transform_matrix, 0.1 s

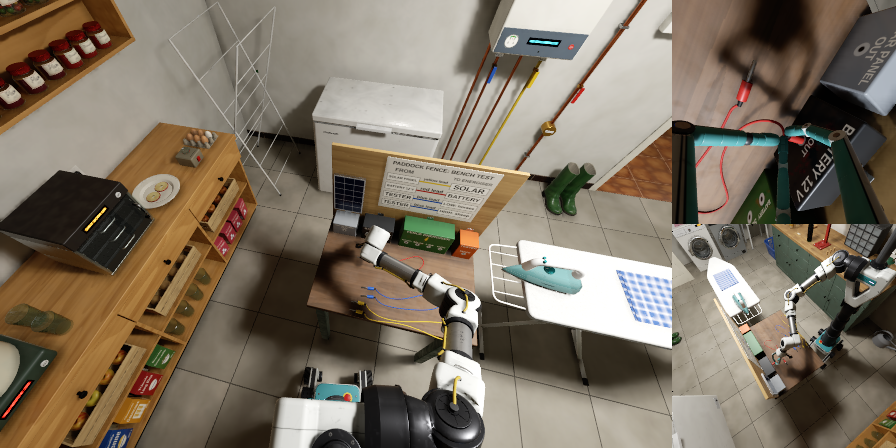R 724 -152 848, 44 -8 -90, 88 -16 44, 7, tips 0 -13 167, 7 3 198, -7 3 198. Base. Camera 51 -3 2000, 56 3 -83, 6 -100 0
matrix: 0.180 0.882 0.436 0.724 0.984 -0.160 -0.082 -0.152 -0.002 0.444 -0.896 0.848; gripper: 0.007; thumb: 0.000 -0.013 0.167; index: 0.007 0.003 0.198; middle: -0.007 0.003 0.198
base: 0.000 0.000 0.000

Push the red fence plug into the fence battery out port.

matrix: 0.178 0.884 0.433 0.721 0.984 -0.159 -0.081 -0.151 -0.003 0.440 -0.898 0.847; gripper: 0.020; index: 0.017 0.010 0.195; middle: -0.016 0.010 0.195
